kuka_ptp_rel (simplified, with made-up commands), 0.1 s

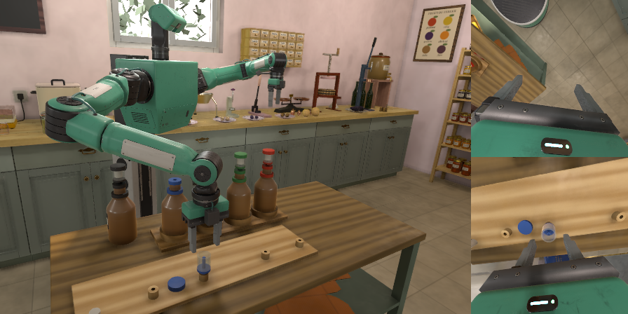R joints 74 68 -88 84 -95 76 -130, 585 -530 121, 0 0 -100, 55 83 0, 57. L joints 118 74 -102 118 104 -99 45, 462 384 381, 0 0 -100, 0 100 0, 110. Torso joints 667. Base. Camera 929 -1141 578, -38 87 -30, 91 41 4

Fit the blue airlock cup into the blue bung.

R: PTP_REL {A1 -0.39, A2 -0.12, A3 -0.10, A4 -0.22, A5 -0.09, A6 -0.49, A7 -0.06}
